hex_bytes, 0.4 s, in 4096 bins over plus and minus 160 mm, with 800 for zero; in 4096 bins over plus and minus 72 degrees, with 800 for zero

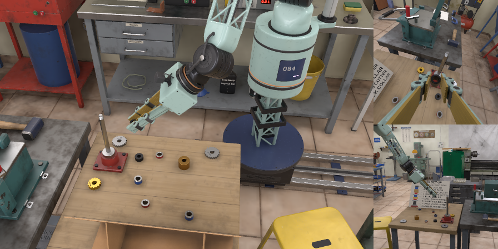R -164 757 835, -70 71 7, 1 -9 100, 27. Base. Camera 994, 0 68 74, 100 0 0

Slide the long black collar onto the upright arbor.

B448E087C7AB784902FFF800800800
